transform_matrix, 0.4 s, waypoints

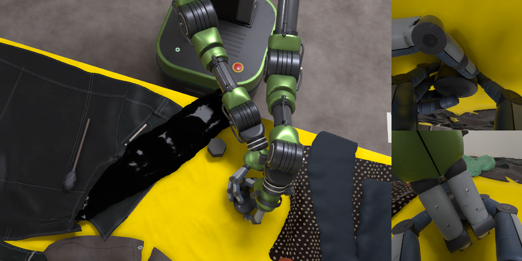R 820 315 38, 97 4 -23, 7 -99 15, 47, tips 0 -30 144, 12 22 145, -12 45 147. L 824 310 19, 11 -36 -92, 91 41 -5, 52, tips 0 36 145, 12 -33 146, -12 -34 146. Camera 1182 262 1398, -35 -10 -93, -31 95 1
right matrix: 0.217 0.072 0.973 0.820 0.159 -0.987 0.037 0.315 0.963 0.147 -0.226 0.038; gripper: 0.047; thumb: 0.000 -0.030 0.144; index: 0.012 0.022 0.145; middle: -0.012 0.045 0.147
left matrix: -0.402 0.909 0.111 0.824 0.835 0.413 -0.364 0.310 -0.377 -0.054 -0.925 0.019; gripper: 0.052; thumb: 0.000 0.036 0.145; index: 0.012 -0.033 0.146; middle: -0.012 -0.034 0.146

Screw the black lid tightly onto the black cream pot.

right matrix: 0.219 0.067 0.973 0.821 0.160 -0.987 0.032 0.316 0.962 0.149 -0.227 0.037; gripper: 0.045; thumb: 0.000 -0.031 0.145; index: 0.012 0.022 0.144; middle: -0.012 0.046 0.147
left matrix: -0.402 0.909 0.111 0.823 0.832 0.413 -0.371 0.311 -0.383 -0.057 -0.922 0.017; gripper: 0.039; thumb: 0.000 0.013 0.139; index: 0.012 -0.016 0.142; middle: -0.012 -0.013 0.140
